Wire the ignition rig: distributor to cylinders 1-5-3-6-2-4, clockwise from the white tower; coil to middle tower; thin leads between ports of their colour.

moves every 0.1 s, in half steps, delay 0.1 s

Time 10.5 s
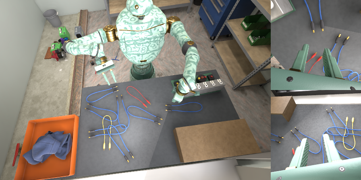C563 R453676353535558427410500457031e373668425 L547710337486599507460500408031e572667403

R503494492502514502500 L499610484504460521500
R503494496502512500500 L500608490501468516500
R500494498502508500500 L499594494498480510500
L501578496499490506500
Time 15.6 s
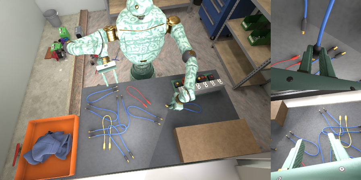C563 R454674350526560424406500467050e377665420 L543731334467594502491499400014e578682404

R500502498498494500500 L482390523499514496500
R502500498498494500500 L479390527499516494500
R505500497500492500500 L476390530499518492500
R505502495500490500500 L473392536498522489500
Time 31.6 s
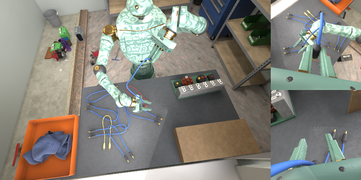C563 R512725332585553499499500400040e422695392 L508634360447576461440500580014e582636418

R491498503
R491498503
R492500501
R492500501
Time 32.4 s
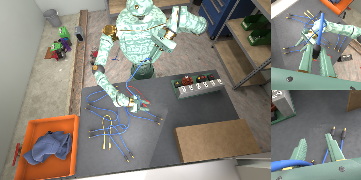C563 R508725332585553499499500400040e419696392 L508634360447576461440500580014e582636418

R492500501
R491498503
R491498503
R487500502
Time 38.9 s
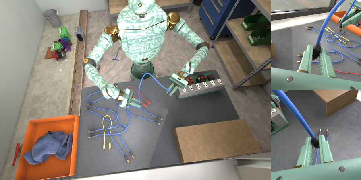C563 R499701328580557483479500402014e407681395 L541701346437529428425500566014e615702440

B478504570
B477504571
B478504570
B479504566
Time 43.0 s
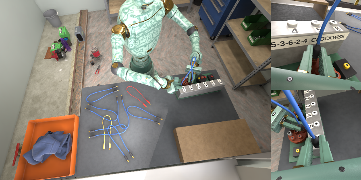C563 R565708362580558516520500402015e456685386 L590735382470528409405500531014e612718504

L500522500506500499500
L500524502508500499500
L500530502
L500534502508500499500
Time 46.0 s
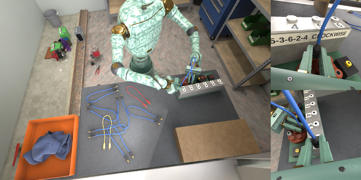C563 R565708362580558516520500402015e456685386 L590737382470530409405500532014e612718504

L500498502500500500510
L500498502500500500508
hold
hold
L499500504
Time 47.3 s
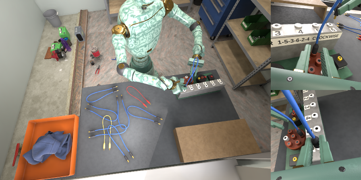C563 R576716364580558517520501402015e466688387 L594725393470529409405501531022e619714515

R504504503
hold
L498498500
hold
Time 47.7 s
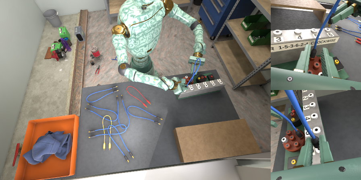C563 R577717364580558516520500402015e467689387 L594722393470529409405500531022e620712515

hold
R500498500
hold
hold
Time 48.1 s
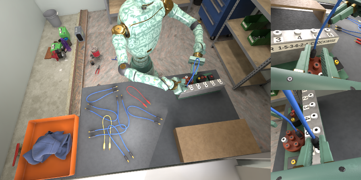C563 R577717364580558516520501402015e468689387 L594721393470529409405500531022e620712515

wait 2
R498504502498500502500
R498508502
R498510502
R500510500
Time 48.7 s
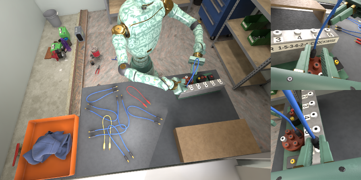C563 R577718364580558516520500402015e468689387 L594721393470529409405500531022e620712515

R500510500
R500510502
R498508502
R498510502500500502500
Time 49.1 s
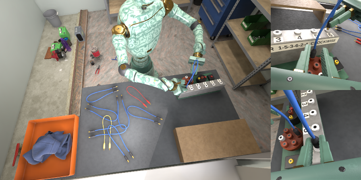C563 R577721364580558516520499402015e468691388 L594721393470529409405500531022e620712515

R498514502
R498518502
R498520502501500504500
R498520502501500506500
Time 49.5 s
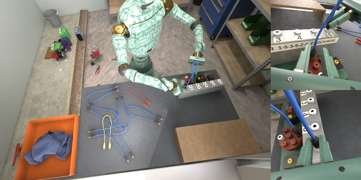C563 R577722364580558515519499402015e468691388 L594721393470529409405500531022e620712515

R498524502501500508500
R496530501
R496534501501500508500
R496538501500498510500
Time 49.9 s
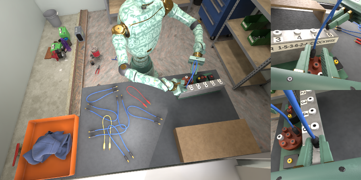C563 R577722364580558515519499402015e468691388 L594721394470529409405500531022e620712515

R496542501500498512500
R496544501
R496546501502500513500
R496550501502500514500
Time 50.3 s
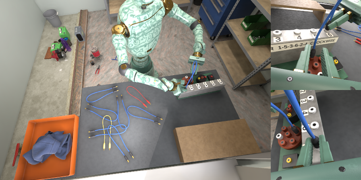C563 R577723364579559515520498402015e468692388 L594721394470529409405500531022e620713515

R494554501
R501502496500500500500
hold
L501500496
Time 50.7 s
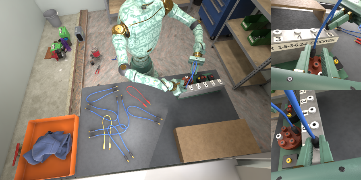C563 R577723364580558515520499402015e468692388 L594722393470529409405500531022e620713515

L500498502
hold
hold
R501498496500500500500
R501496496500500498500
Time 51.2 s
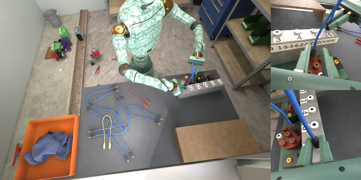C563 R577723364579559515520499402015e468692388 L594721393470529409405500531022e620713515

R503494496498502498500
hold
hold
R500500500500500500500
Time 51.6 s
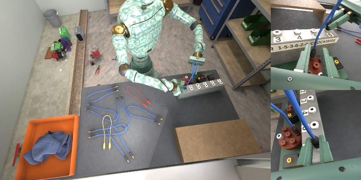C563 R577723364580558516520500402015e468692388 L594721393470529409405500531022e620713515

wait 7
R500498500500500500510
R500500500500500500508
hold
hold
hold
hold
hold
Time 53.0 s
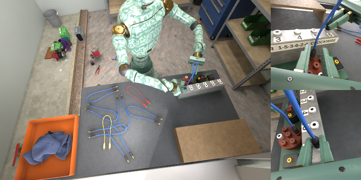C563 R577723364580558516520500402023e468692388 L594722393470529409405500531022e620713515

R491492494498500500500 L499498504
R476482484 L498494510
R460468473498502498500 L499488516
R448454463 L501478520
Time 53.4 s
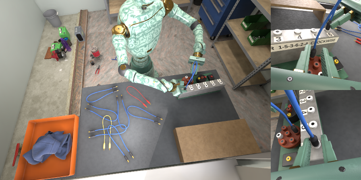C563 R575722363579559516520499402023e467691387 L594721394470529409405500531022e620712516

R444436460500502500500 L498462522500504500500
R449422465 L500446522
R460412475502504500500 L502432523500504500500
R469406480 L501418520500506500500
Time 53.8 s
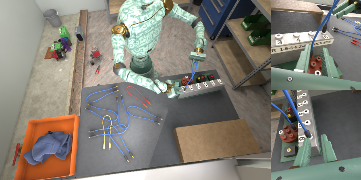C563 R564709354580558514519498402023e459685386 L594713399469529410406500533022e623709520

R482410489500504500500 L499416516500506500500
R491422494 L501426508500504500500
R498442500 L499442504
R500458500 L500456502
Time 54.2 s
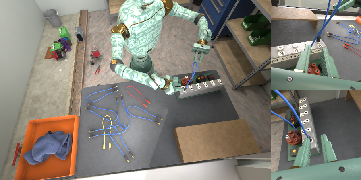C563 R559690351581558512516499401023e457676386 L594697402466529411407500536022e626701520

R500476500 L500474502
R500490502 L498490500
R500498502 L498498500
hold
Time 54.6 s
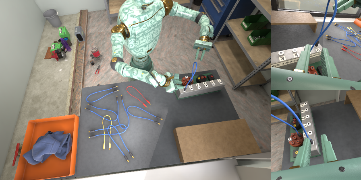C563 R559684351580558512516499401023e458672386 L594690402465529411407500536022e627698519

hold
L493496507500502500500
L483492517502504498500
L478490521504506499500
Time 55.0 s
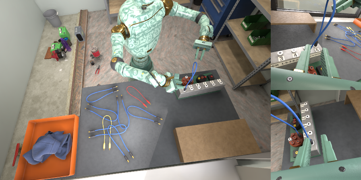C563 R559684351581558512516499401023e458672386 L593690403464529411407500537022e627698519

L479490519504504499500
L486494512
L493498505502502500500
hold
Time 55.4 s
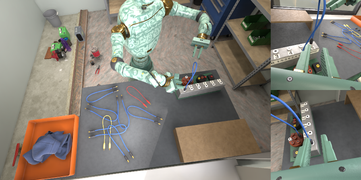C563 R559684351581558512516499401023e458672386 L590689407463532413408500539022e627696521

hold
hold
B500500497
B501499491
B502499482
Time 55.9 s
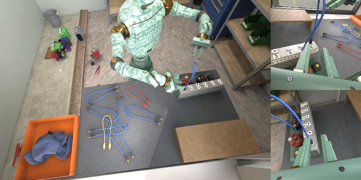C563 R559684351581558512516499401023e458672386 L589689406462532413408500540022e627696520

L498500500 B502498472
B503497463
B504496455
B504496448
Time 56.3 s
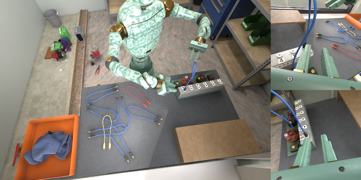C563 R545684345581558505508499400023e448672388 L580689398455532417412500548022e627696508

B505496441
B505495435
B505494430
B506494426
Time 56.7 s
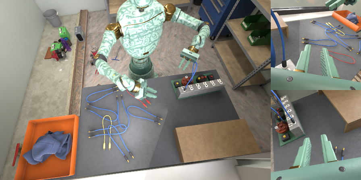C563 R514684336581558491490499401023e425672395 L558689381441532426422500562022e624696481

B506494423
B506494421
B506494420
B507494421
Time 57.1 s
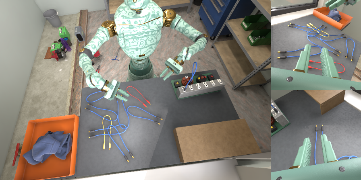C563 R471684332577558472467499406023e399672411 L524689366425532442439500579022e611696448

B507494422
B506494425
B505494428
B505495432
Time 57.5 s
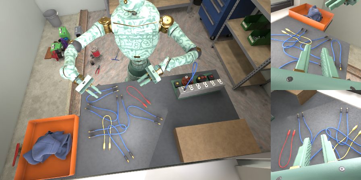C563 R427684339568558455445499416023e376673433 L487689359413532462459500591022e591696418

B505495438
B505496445
B504497452
B503497459
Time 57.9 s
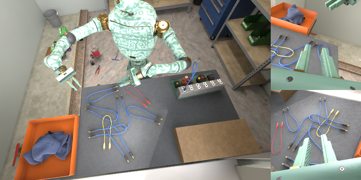C563 R394684352558558443430499429023e362673454 L456689360408532479478500597022e571696398

B503497468
B502498477
B501499486
hold
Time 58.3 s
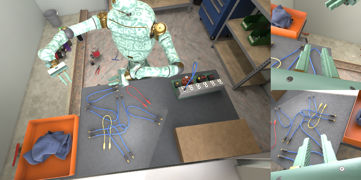C563 R377684362552558437423499436023e356672466 L440689364406532489488500599022e558696389

hold
hold
hold
hold
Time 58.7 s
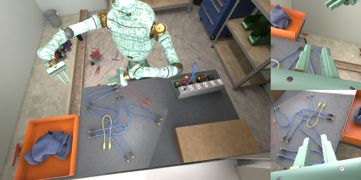C563 R376684363551558436422499437023e356672467 L439689364406532489489500599022e557696388

hold
L502498500500500498509
L513500494502502488500
L525500484502506478500
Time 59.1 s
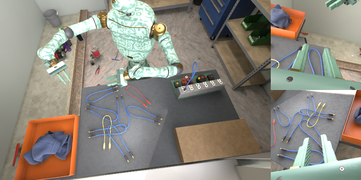C563 R376684363551558436422499437023e356672467 L440689364407534490489499599031e557695388

L539500474502508466500
L552502468504510454500
L561502464503514448500
L565502463502516443500
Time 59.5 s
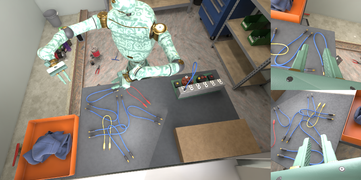C563 R376684363551558436422499437023e356672467 L449689357420559497496500600031e556685386

L570504459500516441500
L572506458498516441500
L575510456494516440500
L577512454492516440500
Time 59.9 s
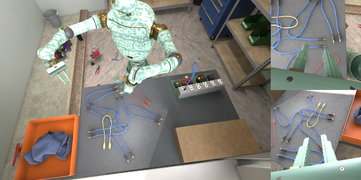C563 R376684363551558436422499437023e356672467 L464691348452588505509499600031e549668385

L577514452492518442500
L582518449490520443500
L586524446486520443500
L591530445484522442500
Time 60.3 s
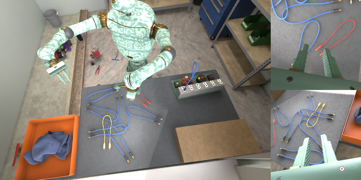C563 R376684363551558436422499437023e356672467 L482694337493600502522499597031e537655386

L593540443483526446500
L595550441483528448500
L593564441481528456500
L586574446482528464500
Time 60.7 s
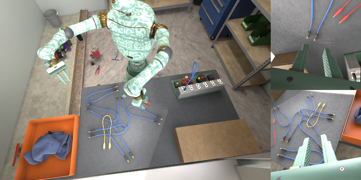C563 R376684363551558436422499437023e356672467 L504706323533593485543499591031e533655386

L575586452484526473500
L564596460487526480500
L550604470492524488500
L536608478495520495500
